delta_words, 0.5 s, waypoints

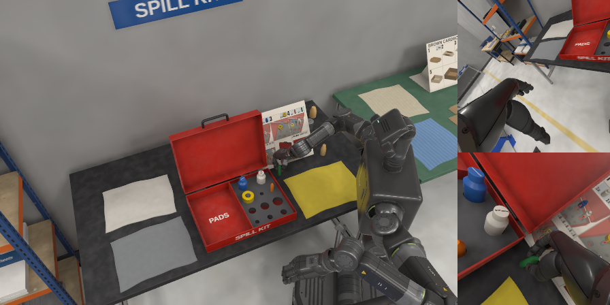R 186 1430 1281, 1 100 0, -73 0 68, 10, tips 15 33 124, 24 57 126, 6 58 125, -10 40 61, -21 39 55. L 184 1147 562, 0 100 0, 98 0 -19, 96, tips 15 12 123, 21 -106 124, 4 -106 125, -13 -107 122, -28 -104 102. Base. Camera 1484, -4 71 70, 100 5 0

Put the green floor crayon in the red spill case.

R up 36 ccw 1 close 10t501509498i499497499m499496498r500501496l501501498 L right 0 tipaway 0 B500500500
